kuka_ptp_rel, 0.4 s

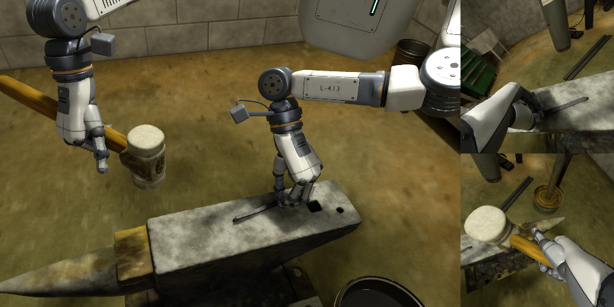R joints 74 37 -64 44 83 -78 13, 557 -256 115, -42 32 -85, 90 0 -44, 0, tips 64 97 78, 21 33 77, 5 30 64, -11 29 57, -27 33 62. L joints 68 7 -101 87 44 -106 153, 434 28 18, 13 -6 -99, -41 -91 0, 0, tips 16 -43 123, 23 -53 125, 7 -56 125, -10 -41 62, -21 -40 55. Torso joints 486. Camera 850 93 539, -64 -29 -71, -47 88 6

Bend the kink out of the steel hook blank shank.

R: PTP_REL {A1 0.00, A2 -0.03, A3 0.01, A4 -0.10, A5 0.01, A6 0.00, A7 -0.07}
L: PTP_REL {A1 -2.21, A2 -4.73, A3 2.45, A4 -4.85, A5 1.75, A6 -4.57, A7 5.35}
